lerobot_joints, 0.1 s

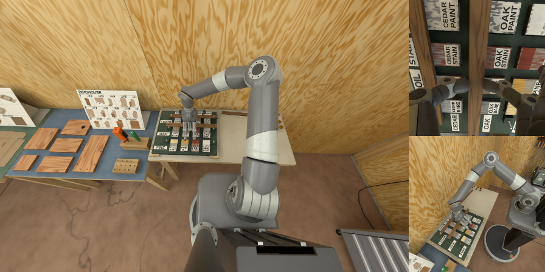R joints 11 60 53 101 -77 61 -126, 554 256 84, 0 0 -100, -100 3 0, 20, tips 0 -24 158, 30 113 165, 0 19 161, -30 115 165. Torso joints 867. Base. Camera 7 158 880, 50 1 -87, 1 -100 0
{"j1.pos": 10.9, "j2.pos": 60.0, "j3.pos": 52.6, "j4.pos": 100.7, "j5.pos": -76.6, "j6.pos": 61.3, "j7.pos": -125.9, "grip.pos": 13, "thumb_x.pos": 0.0, "thumb_y.pos": -23.7, "thumb_z.pos": 158.4, "index_x.pos": 30.3, "index_y.pos": 113.4, "index_z.pos": 165.5, "middle_x.pos": 0.0, "middle_y.pos": 19.3, "middle_z.pos": 160.9, "ring_x.pos": -30.3, "ring_y.pos": 114.5, "ring_z.pos": 165.2, "t1.pos": 867.4, "forward.pos": 0.0, "left.pos": 0.0, "turn_left.pos": 0.0}

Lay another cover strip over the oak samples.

{"j1.pos": 10.4, "j2.pos": 60.5, "j3.pos": 52.3, "j4.pos": 100.4, "j5.pos": -76.9, "j6.pos": 61.0, "j7.pos": -125.9, "grip.pos": 3, "thumb_x.pos": 0.0, "thumb_y.pos": -16.2, "thumb_z.pos": 154.3, "index_x.pos": 30.3, "index_y.pos": 113.8, "index_z.pos": 165.3, "middle_x.pos": 0.0, "middle_y.pos": 7.0, "middle_z.pos": 154.6, "ring_x.pos": -30.3, "ring_y.pos": 114.4, "ring_z.pos": 165.3, "t1.pos": 867.4, "forward.pos": 0.0, "left.pos": 0.0, "turn_left.pos": 0.0}
